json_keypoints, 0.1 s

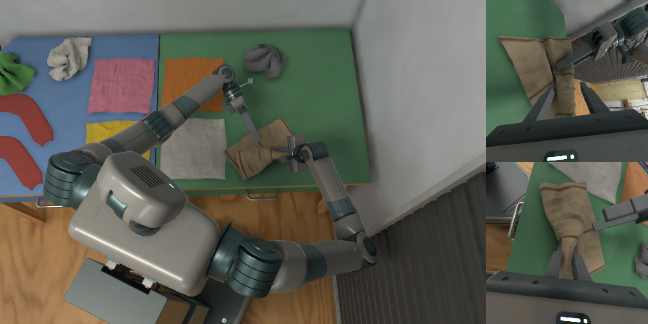R 554 -146 848, 13 47 -87, 80 48 37, 23. L 562 -47 893, -48 -76 -43, -41 -24 88, 68. Base. Camera -27 -256 2357, 31 14 -94, 43 -91 1
{"right": {"points": [539.4, -202.4, 952.8, 537.5, -155.8, 840.2, 571.4, -135.6, 856.0]}, "left": {"points": [620.5, 44.6, 945.0, 544.4, -57.2, 931.5, 580.3, -35.9, 854.3]}, "base": [0.0, 0.0, 0.000]}

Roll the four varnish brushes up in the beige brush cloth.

{"right": {"points": [539.5, -202.1, 952.0, 539.4, -154.5, 840.1, 569.7, -136.5, 854.2]}, "left": {"points": [613.2, 53.0, 966.2, 538.3, -48.0, 940.8, 582.9, -21.7, 866.3]}, "base": [0.2, -0.1, 0.000]}
